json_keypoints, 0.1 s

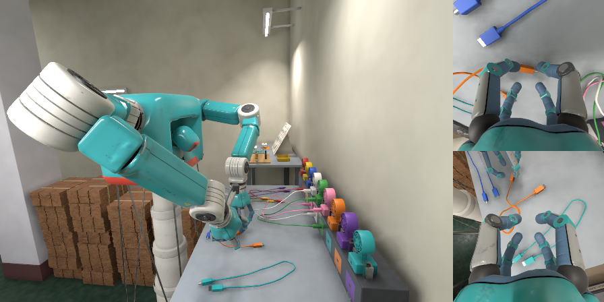R 341 -258 117, 9 67 -74, 49 -67 -55, 34, tips 0 -24 123, 24 0 123, 0 24 123, -24 0 123. L 324 -58 39, 1 -1 -100, -46 89 -1, 40, tips 0 26 123, 26 0 123, 0 -26 123, -27 0 123. Base. Camera 466 -827 465, -22 96 -19, 97 22 -5
{"right": {"points": [330.5, -338.1, 205.8, 327.5, -239.6, 132.2, 354.0, -276.1, 102.1], "thumb": [0.0, -23.8, 123.1], "index": [23.9, 0.0, 123.1], "middle": [0.0, 23.8, 123.2], "ring": [-24.1, 0.0, 123.2]}, "left": {"points": [322.8, -57.2, 159.4, 310.3, -31.4, 39.1, 337.6, -84.3, 39.7], "thumb": [0.0, 26.5, 123.0], "index": [26.2, 0.0, 122.9], "middle": [0.0, -26.5, 123.0], "ring": [-26.5, 0.0, 123.1]}, "base": [0.0, 0.0, 0.000]}

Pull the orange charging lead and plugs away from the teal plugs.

{"right": {"points": [330.3, -338.3, 205.4, 327.2, -239.6, 131.9, 353.9, -276.5, 101.6], "thumb": [0.0, -23.8, 122.9], "index": [24.8, 0.0, 123.1], "middle": [0.0, 24.7, 123.2], "ring": [-24.9, 0.0, 123.3]}, "left": {"points": [330.0, -66.5, 172.6, 324.3, -39.7, 52.0, 342.8, -96.9, 53.4], "thumb": [0.0, 26.7, 122.9], "index": [26.6, 0.0, 122.8], "middle": [0.0, -26.9, 123.0], "ring": [-26.9, 0.0, 123.0]}, "base": [-0.1, 0.0, 0.000]}
